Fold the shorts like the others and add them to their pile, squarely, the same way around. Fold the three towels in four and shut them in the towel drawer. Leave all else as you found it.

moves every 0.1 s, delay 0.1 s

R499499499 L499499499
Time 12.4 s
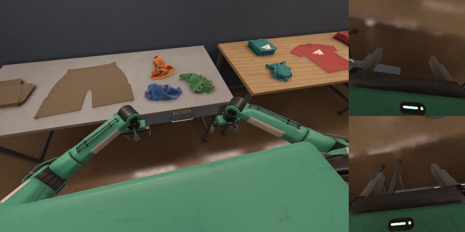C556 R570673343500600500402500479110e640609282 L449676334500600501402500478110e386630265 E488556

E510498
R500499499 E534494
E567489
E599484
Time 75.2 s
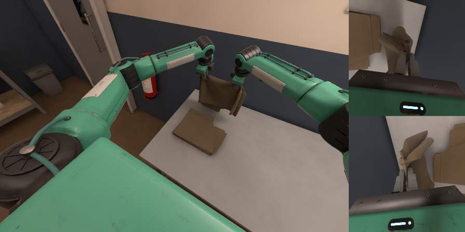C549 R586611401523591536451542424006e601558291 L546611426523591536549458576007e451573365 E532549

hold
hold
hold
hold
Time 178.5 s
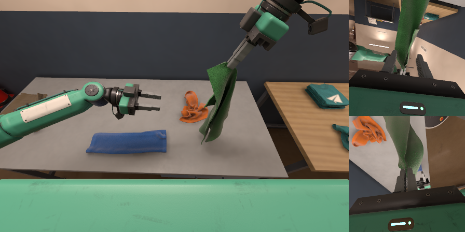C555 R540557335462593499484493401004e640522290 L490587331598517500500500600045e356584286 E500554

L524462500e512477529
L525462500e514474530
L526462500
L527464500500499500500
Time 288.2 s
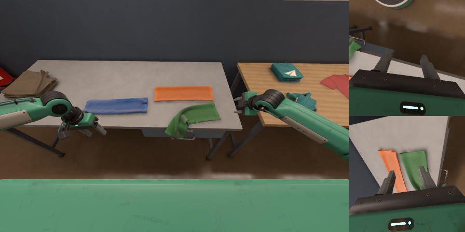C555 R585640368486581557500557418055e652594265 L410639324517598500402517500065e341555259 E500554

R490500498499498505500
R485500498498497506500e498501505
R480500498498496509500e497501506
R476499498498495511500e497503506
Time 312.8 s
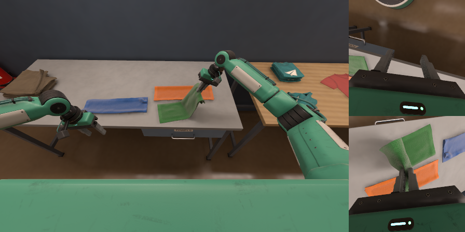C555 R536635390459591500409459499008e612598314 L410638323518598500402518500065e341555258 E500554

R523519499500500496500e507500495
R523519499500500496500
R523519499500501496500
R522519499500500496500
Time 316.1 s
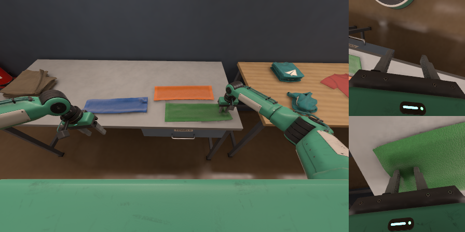C555 R586683390500600501400500499032e618604305 L410638324517598500402517500065e341555258 E500554

hold
hold
R501500499
R502500499500500500526
R504500499
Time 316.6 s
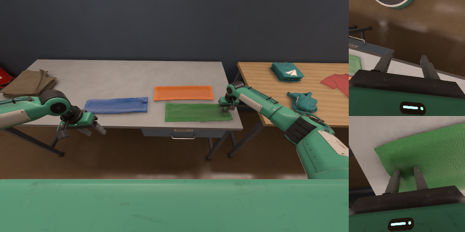C555 R586683390500600501400500499032e619604305 L410638324518598500402518500065e341555258 E500554

R506500499
R507500499
R507500499
hold
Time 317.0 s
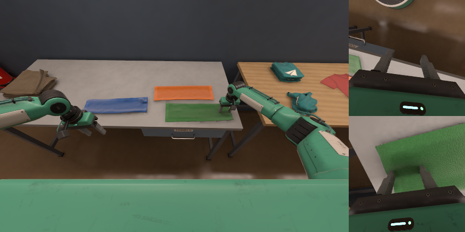C555 R588683390500600501400500499058e619604305 L410638324518598500402518500065e341555258 E500554

R502500499
hold
hold
R501486499499500500500
R502473499
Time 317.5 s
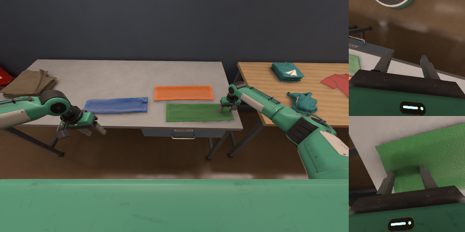C555 R589683390500600501400500499058e620604305 L410638324518598500402518500065e341555258 E500554

R500467497
R498469493
R497470489e512487497
R495471485
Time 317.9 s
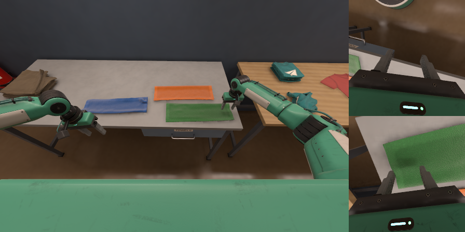C555 R589671389500600500400500499058e624600304 L410638324517598500402517500065e341555258 E500554

R493473480
R491475478
R494484485
hold
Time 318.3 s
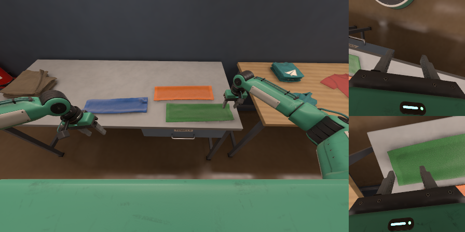C555 R586660381500600500400500499058e631595300 L410638324517598500402517500065e341555258 E500554

R500500499
hold
L502500499501501500475
L511506499504505502500
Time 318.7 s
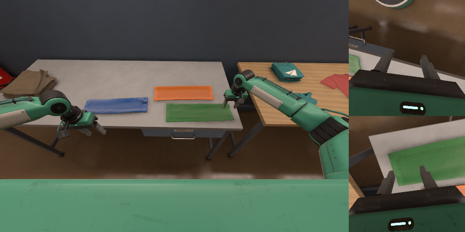C555 R586658380500600500400500499058e631595299 L410638324517598500402517500065e341555258 E500554

L520513499508510504500
L525516500510512505500
L526516500510512505500
L527516500510512505500
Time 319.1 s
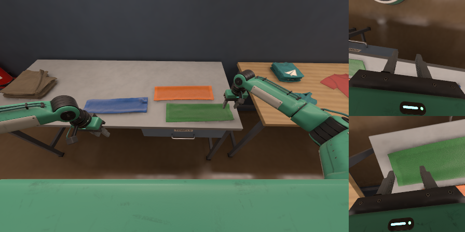C555 R586658380500600500400500499058e631595299 L418644324512599509402511516040e343555268 E500554

L527517500511513504500
L527517500511513504500
L527516500510512505500
L528516501510512505500e519512536
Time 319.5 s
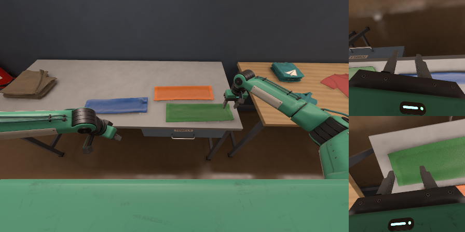C555 R585658380500600500400500499058e631595299 L430651325508597522406500535040e349559281 E500554

L529517501510513505500e521512537
L529517501510513504500e523518533
L529517501511513504500e524520531
L529517501511512505500e527522532
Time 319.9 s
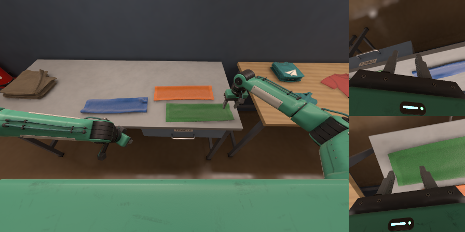C555 R585658380500600500400500499058e631595299 L441658325507594533413489549040e356564292 E500554

L530517501510512505500e530523531
L531518501510512505500e530525528
L531518501510513505500e529530521
L531518501510512507500e531537517
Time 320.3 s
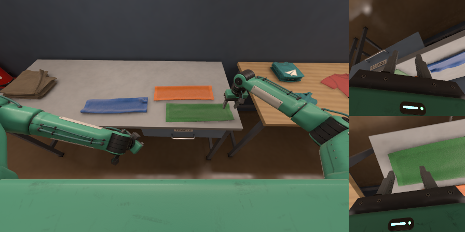C555 R585658380500600500400500499058e631595299 L454666326507588546425474561040e368574305 E500554

L531517501510510509500
L532517502509509510500
L533517502509509511500
L533518502509509511500e550523520
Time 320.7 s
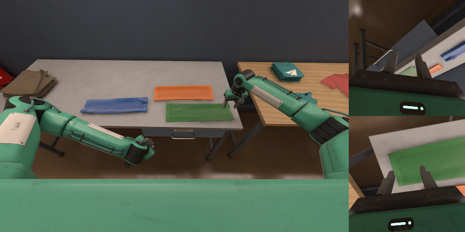C555 R585658380500600500400500499058e631595299 L468673328504582557439457567040e384588314 E500554

L534518503509510510500e551520517
L534518504510510510500e550519513
L534518503510509510500e545527503
L534518503509509510500e539530496
